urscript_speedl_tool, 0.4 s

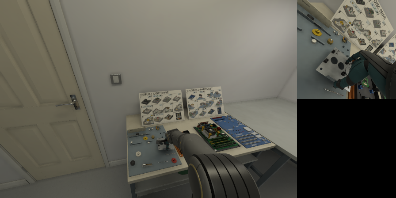R 126 579 463, 0 100 0, 11 0 99, 42, tips 13 0 105, 12 79 106, 5 30 60. Base. Camera 629, 0 46 89, 100 0 0

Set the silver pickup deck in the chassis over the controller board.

speedl(in_tool([-0.121, 0.072, -0.068, 0.01, -0.01, 1.44]), a=5)
rq_move(168)
set_thumb([0.000, 0.000, 0.000])
set_index([0.000, 0.000, 0.000])
set_middle([0.000, 0.000, 0.000])
set_base([0.000, 0.000, 0.000])
